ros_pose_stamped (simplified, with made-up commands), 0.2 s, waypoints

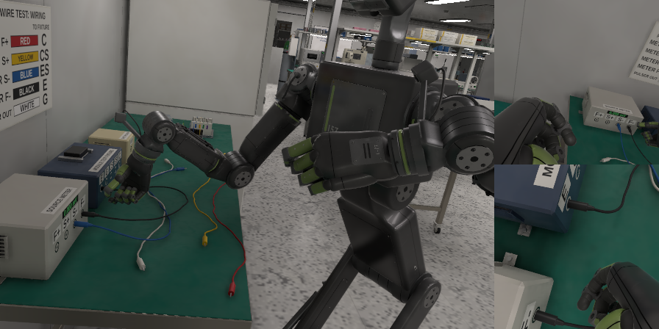R 566 -291 81, 72 24 -65, -39 -63 -67, 14, tips 18 26 106, 18 67 107, 6 44 74, -10 40 66, -22 39 60. L 420 204 334, -11 -81 -58, -98 19 -8, 14, tips 17 -27 107, 18 -67 108, 6 -44 74, -10 -40 66, -21 -39 60. Base. Camera 831 623 512, -56 -77 -31, -83 55 13
right_pose: {position: {x: 0.5661, y: -0.2908, z: 0.0808}, orientation: {x: -0.844, y: 0.336, z: -0.320, w: 0.271}}
right_gripper: {position: 0.0143}
right_thumb: {thumb_x: 0.0178, thumb_y: 0.0262, thumb_z: 0.1064}
right_index: {index_x: 0.0175, index_y: 0.0674, index_z: 0.1075}
right_middle: {middle_x: 0.0064, middle_y: 0.0436, middle_z: 0.0739}
right_ring: {ring_x: -0.0098, ring_y: 0.0400, ring_z: 0.0658}
right_little: {little_x: -0.0216, little_y: 0.0392, little_z: 0.0596}
left_pose: {position: {x: 0.4196, y: 0.2040, z: 0.3345}, orientation: {x: 0.550, y: -0.698, z: 0.318, w: 0.330}}
left_gripper: {position: 0.0138}
left_thumb: {thumb_x: 0.0173, thumb_y: -0.0266, thumb_z: 0.1067}
left_index: {index_x: 0.0177, index_y: -0.0674, index_z: 0.1076}
left_middle: {middle_x: 0.0062, middle_y: -0.0435, middle_z: 0.0739}
left_ring: {ring_x: -0.0099, ring_y: -0.0403, ring_z: 0.0659}
left_little: {little_x: -0.0214, little_y: -0.0392, little_z: 0.0599}
base: {forward: 0.0000, left: 0.0000, turn_left: 0.000}

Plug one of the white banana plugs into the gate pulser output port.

right_pose: {position: {x: 0.5320, y: -0.3014, z: 0.0973}, orientation: {x: -0.853, y: 0.347, z: -0.320, w: 0.223}}
right_gripper: {position: 0.0145}
right_thumb: {thumb_x: 0.0178, thumb_y: 0.0260, thumb_z: 0.1064}
right_index: {index_x: 0.0175, index_y: 0.0675, index_z: 0.1074}
right_middle: {middle_x: 0.0064, middle_y: 0.0433, middle_z: 0.0732}
right_ring: {ring_x: -0.0099, ring_y: 0.0399, ring_z: 0.0652}
right_little: {little_x: -0.0211, little_y: 0.0392, little_z: 0.0589}
left_pose: {position: {x: 0.4194, y: 0.2045, z: 0.3343}, orientation: {x: 0.555, y: -0.695, z: 0.320, w: 0.327}}
left_gripper: {position: 0.0139}
left_thumb: {thumb_x: 0.0170, thumb_y: -0.0258, thumb_z: 0.1062}
left_index: {index_x: 0.0177, index_y: -0.0675, index_z: 0.1077}
left_middle: {middle_x: 0.0069, middle_y: -0.0436, middle_z: 0.0742}
left_ring: {ring_x: -0.0100, ring_y: -0.0399, ring_z: 0.0659}
left_little: {little_x: -0.0210, little_y: -0.0392, little_z: 0.0608}
base: {forward: -0.0001, left: -0.0002, turn_left: 0.000}
